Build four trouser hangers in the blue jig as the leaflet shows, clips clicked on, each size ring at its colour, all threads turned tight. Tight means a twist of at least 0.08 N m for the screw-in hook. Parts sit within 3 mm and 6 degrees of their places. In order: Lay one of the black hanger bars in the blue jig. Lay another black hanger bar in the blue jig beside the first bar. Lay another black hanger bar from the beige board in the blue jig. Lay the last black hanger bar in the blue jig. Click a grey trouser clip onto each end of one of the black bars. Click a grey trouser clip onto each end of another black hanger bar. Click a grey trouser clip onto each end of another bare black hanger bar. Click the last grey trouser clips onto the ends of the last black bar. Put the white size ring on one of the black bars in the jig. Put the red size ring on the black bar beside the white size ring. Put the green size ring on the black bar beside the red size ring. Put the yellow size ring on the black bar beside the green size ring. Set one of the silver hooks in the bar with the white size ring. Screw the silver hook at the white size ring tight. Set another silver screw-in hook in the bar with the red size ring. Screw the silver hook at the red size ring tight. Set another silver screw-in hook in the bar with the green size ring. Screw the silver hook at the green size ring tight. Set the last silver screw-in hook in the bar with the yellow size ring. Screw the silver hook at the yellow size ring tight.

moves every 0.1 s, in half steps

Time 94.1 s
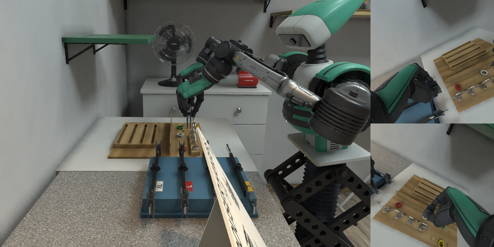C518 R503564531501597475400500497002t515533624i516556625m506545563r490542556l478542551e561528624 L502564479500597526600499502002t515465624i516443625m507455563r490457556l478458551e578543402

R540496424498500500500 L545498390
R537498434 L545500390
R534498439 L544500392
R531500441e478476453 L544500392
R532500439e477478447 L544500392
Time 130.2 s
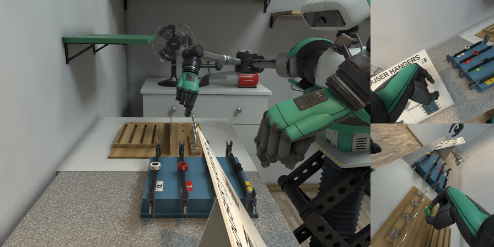C518 R504573513483599500504501400012t515527624i515564625m507544563r490542556l478541551e568538596 L536552364496596526600504501012t515472624i515434625m507457574r490459566l479460559e642531361

R518498391
R518498391
R518500391
R518498391e456494441
R518498391i502490498e457490435
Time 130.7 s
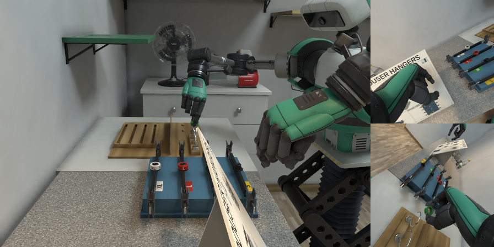C518 R509573485483599500504501400012t515528624i515564625m507545563r490543556l478541551e556539582 L536552364496596526600504501012t515472624i515434625m507457574r490459566l479460559e642531361

R516500391t502511497i502490497e460492432
R518504391498502500500e461496424
R518506393t501511498i501489497e466496422
R518508393
R518514393
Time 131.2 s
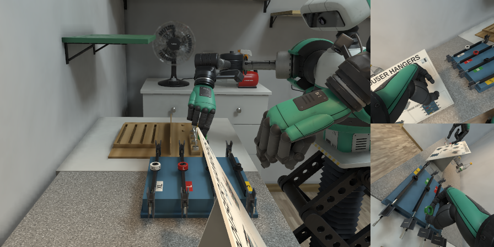C518 R514575457483599500503501400012t515528624i515565625m507545563r490543556l478541551e547537563 L536552364496596526600504501012t515472624i515434625m507457574r490459566l479460559e642531361

R518514393500500502500
R517518397
R515520407
R510514437e498498445
R504508468
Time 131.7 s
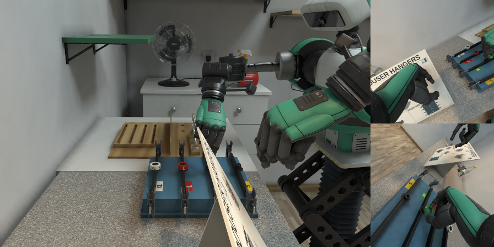C518 R517579435483598501503501400012t515528624i515565625m507545563r490543556l478541551e544538541 L536552364496596526600504501012t515472624i515434625m507457574r490459566l479460559e642531361

R500502490
R500502498
R500498500
hold
R500500500
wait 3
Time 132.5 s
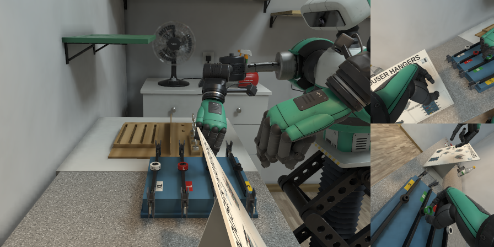C518 R518579434482598500503501400012t515528624i515565625m507545563r490543556l478541551e544537540 L536552364496596526600504501012t515472624i515434625m507457574r490459566l479460559e642531361

hold
R500506500501500494500
R498514502500502490500
R498520502
R500522500500500498500
R504520501502498502500
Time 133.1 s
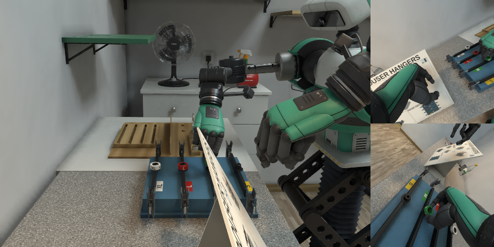C518 R517582434487599500502501400012t515528624i515565625m507545563r490543556l478541551e544540539 L536552364496596526600504501012t515472624i515434625m507457574r490459566l479460559e642531361

R506516501501498504500
R504510501499500504500
hold
hold
hold
hold
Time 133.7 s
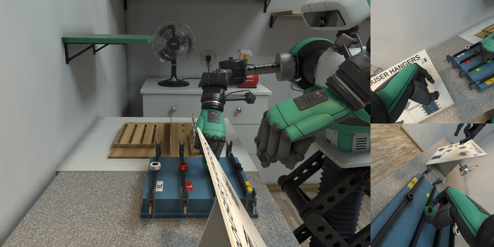C518 R518585434485599500503501400012t515528624i515565625m507545563r490543556l478541551e544541540 L536552364496596526600504501012t515472624i515434625m507457574r490459566l479460559e642531361

hold
R500498502
hold
hold
hold
R498498500t500505499i501494499
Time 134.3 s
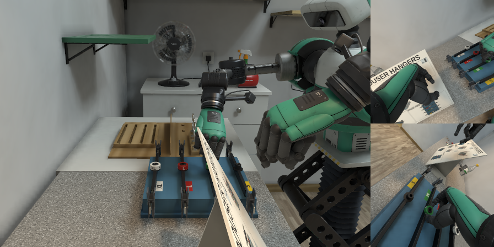C518 R518585435485599500503501400012t515528624i515565625m507545563r490543556l478541551e544541540 L536552364496596526600504501012t515472624i515434625m507457574r490459566l479460559e642531361

R496498499500500502500t500499500i500499500
Ri500501500
R500498500t500499500i500502500
Rt500498500i500502500
R500494500t500501500i500499500
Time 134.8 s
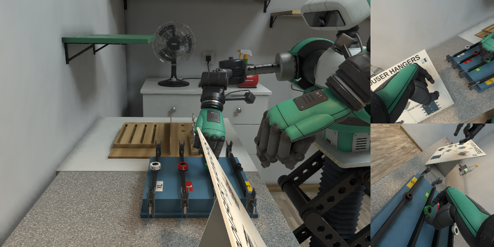C518 R517585434484599500503501400016t515526624i515568626m507545563r490543556l478541551e544541540 L536552364496596526600504501012t515472624i515434625m507457574r490459566l479460559e642531361

R500480500t500495500i500504500m500500501r500499501l500500501
R503468505i500505500m500499505r500498504l500500503
R519470530500506498500m500499506r500499503l500499503
R538482560500512498500m499500506r500499506l501498505e502484567
R550490582498516498500m499500506r500499505l500499503e507486593
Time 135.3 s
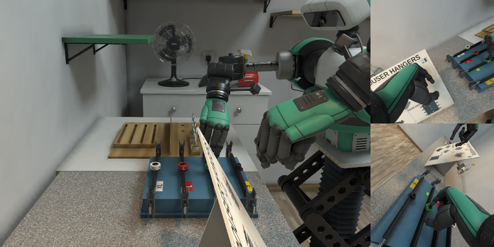C518 R522579442484599501498501400022t515521624i515573626m506544569r490541561l478540556e544538547 L536552364496596527600504501012t515472624i515434625m507457574r490459566l479460559e642531361

R554490593499516496500m500499505r500500504l500500503
R549492601499518496500r500500502l500500502
R540492605501518496500m500500502r500500502
R531494609501518494500
R522494612499518494500l501500501e552494601
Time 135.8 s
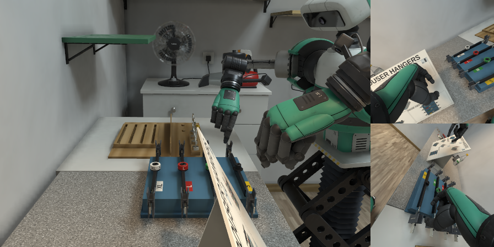C518 R532577469487599501482499402022t515521624i515573626m506543574r490541565l478540558e551537573 L536552364496596527600504501012t515472624i515434625m507457574r490459566l479460559e642531361

R511498614499520494500r500499501e563494601
R503498614499518496500e572496597
R499500614501518496500l500499501e577498588
R497500613501518496500e585496581
R495500613499518496500e592494572
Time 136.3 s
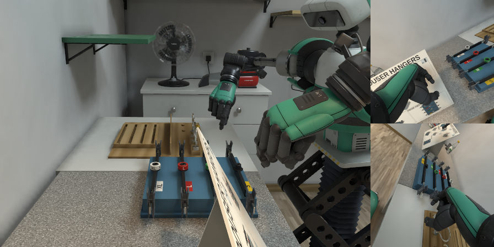C518 R533577497491600502466498406022t515521624i515573626m506544574r490540566l479539560e570536598 L536552364496596527600504501012t515472624i515434625m507457574r490459566l479460559e642531361

R495500613499518494500
R495500615501518496500
R495502613501518496500
R489504612499518496500
R482510610499518496500
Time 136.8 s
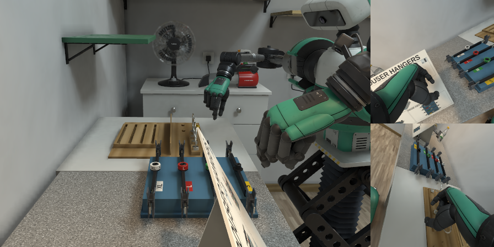C518 R531578526495600501451498413022t515521624i515573626m506544574r490540566l479539560e595534612 L536552364496596526600504501012t515472624i515434625m507457574r490459566l479460559e643531361

R474518609499518496500
R465524603501520496500
R455530598501520496500
R448536592499518496500
R445540585499518496500
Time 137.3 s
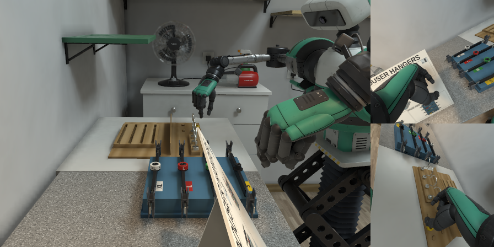C518 R520585551499600500437499422022t515521624i515573626m506544574r490540566l479539560e607533614 L536552364496596526600504501012t515472624i515434625m507457574r490459566l479460559e643531361

R447538576500516498500
R462526552500510498500
R479514527500506500500
R492504509
R497500504
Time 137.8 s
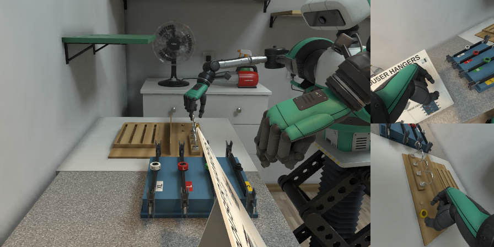C518 R513590561500600500432500427022t515521624i515573626m506544574r490540566l479539560e605534614 L536552364496596526600504501012t515472624i515434625m507457574r490459566l479460559e643531361

R500500502
hold
hold
hold
R500524500
R500548500500500498500t500503500i500496500
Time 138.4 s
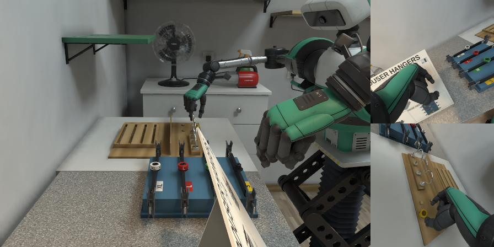C518 R513592561500600500432500427022t515521624i515573626m506544574r490540566l479539560e605534614 L536552364496596526600504501012t515472624i515434625m507457574r490459566l479460559e643531361

R500554500t500505500i500494500
R500540500t500505500i500494500
R500520500t500505500i500494500
R502506500t500504500
Rt500502499i500496499
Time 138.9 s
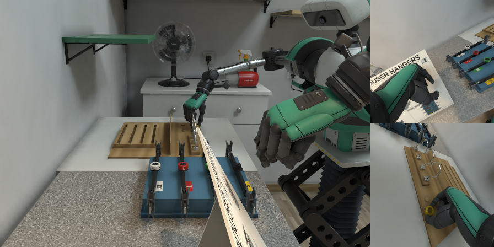C518 R513600561501600500432500427013t515527625i515567626m506544574r490540566l479539560e603535614 L536552364496596526600504501012t515472624i515434625m507457574r490459566l479460559e643531361

Rt501506498i501491497m500500498r500501498l500501498
Rt501510497i502487496m500500497r500500497l501500497
Rt501511497i502489497m500500497r500500497l501501497
R500498500t500508498i501493498m500500497r500500497l501501497
R500486500t500504499i500496499m500500497r500500497
